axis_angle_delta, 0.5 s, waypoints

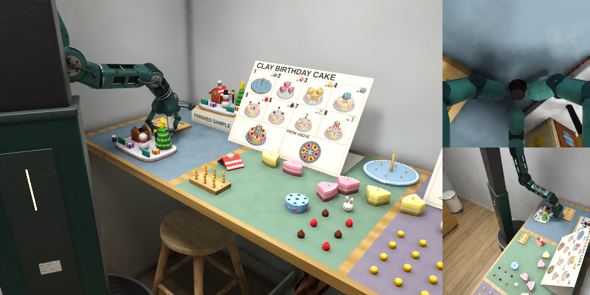R 274 -357 15, 7 6 -100, -60 80 0, 28, tips 0 -23 136, 20 11 136, -19 11 136. Base. Camera -928 -189 498, 87 -27 -41, -30 -95 0

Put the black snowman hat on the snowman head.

position: 0.0 0.0 -1.5; rotation: -0.89 -0.43 -0.14 0.2; gripper: 2.7; thumb: 0.0 0.1 0.0; index: -0.1 0.0 0.0; middle: 0.1 0.0 0.0
base: 0.0 0.0 0.0
